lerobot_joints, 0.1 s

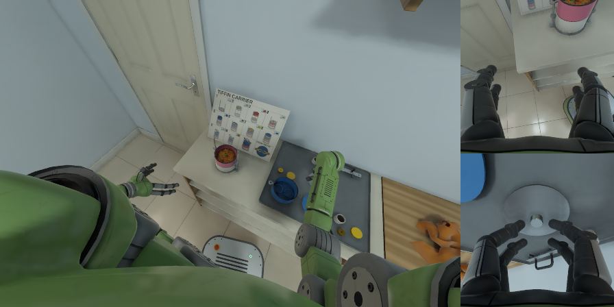R joints 13 -10 50 60 12 -99 -14, 536 -384 36, 21 -36 -91, 86 51 0, 37, tips 18 -27 147, 18 26 146, -18 26 146, -18 -26 147. L joints 72 -49 62 93 94 -128 47, 330 374 133, 69 -24 -68, -44 -89 -13, 126, tips 18 74 147, 18 -74 147, -18 -74 147, -18 74 147. Torso joints 755. Base. Camera 102 15 770, 55 12 -83, 21 -98 0
{"right_j1.pos": 13.3, "right_j2.pos": -10.0, "right_j3.pos": 49.7, "right_j4.pos": 60.0, "right_j5.pos": 12.3, "right_j6.pos": -99.0, "right_j7.pos": -13.7, "right_grip.pos": 29, "right_thumb_x.pos": 18.5, "right_thumb_y.pos": -26.7, "right_thumb_z.pos": 146.6, "right_index_x.pos": 18.4, "right_index_y.pos": 26.4, "right_index_z.pos": 146.4, "right_middle_x.pos": -18.4, "right_middle_y.pos": 26.4, "right_middle_z.pos": 146.4, "right_ring_x.pos": -18.4, "right_ring_y.pos": -26.2, "right_ring_z.pos": 146.7, "left_j1.pos": 72.4, "left_j2.pos": -48.7, "left_j3.pos": 61.9, "left_j4.pos": 93.2, "left_j5.pos": 94.4, "left_j6.pos": -128.4, "left_j7.pos": 46.8, "left_grip.pos": 100, "left_thumb_x.pos": 18.4, "left_thumb_y.pos": 74.0, "left_thumb_z.pos": 146.6, "left_index_x.pos": 18.4, "left_index_y.pos": -74.1, "left_index_z.pos": 146.5, "left_middle_x.pos": -18.4, "left_middle_y.pos": -74.1, "left_middle_z.pos": 146.5, "left_ring_x.pos": -18.4, "left_ring_y.pos": 74.1, "left_ring_z.pos": 146.5, "t1.pos": 754.7, "forward.pos": 0.0, "left.pos": 0.0, "turn_left.pos": 0.0}

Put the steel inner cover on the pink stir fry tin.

{"right_j1.pos": 13.7, "right_j2.pos": -9.3, "right_j3.pos": 48.5, "right_j4.pos": 59.4, "right_j5.pos": 11.5, "right_j6.pos": -96.9, "right_j7.pos": -14.6, "right_grip.pos": 29, "right_thumb_x.pos": 18.5, "right_thumb_y.pos": -26.6, "right_thumb_z.pos": 146.6, "right_index_x.pos": 18.4, "right_index_y.pos": 25.9, "right_index_z.pos": 147.0, "right_middle_x.pos": -18.4, "right_middle_y.pos": 26.7, "right_middle_z.pos": 147.1, "right_ring_x.pos": -18.4, "right_ring_y.pos": -25.8, "right_ring_z.pos": 146.8, "left_j1.pos": 72.5, "left_j2.pos": -48.8, "left_j3.pos": 61.9, "left_j4.pos": 93.2, "left_j5.pos": 94.5, "left_j6.pos": -128.5, "left_j7.pos": 46.8, "left_grip.pos": 100, "left_thumb_x.pos": 18.4, "left_thumb_y.pos": 74.0, "left_thumb_z.pos": 146.6, "left_index_x.pos": 18.4, "left_index_y.pos": -74.1, "left_index_z.pos": 146.5, "left_middle_x.pos": -18.4, "left_middle_y.pos": -74.1, "left_middle_z.pos": 146.5, "left_ring_x.pos": -18.4, "left_ring_y.pos": 74.1, "left_ring_z.pos": 146.5, "t1.pos": 754.7, "forward.pos": -0.1, "left.pos": 0.1, "turn_left.pos": 0.0}
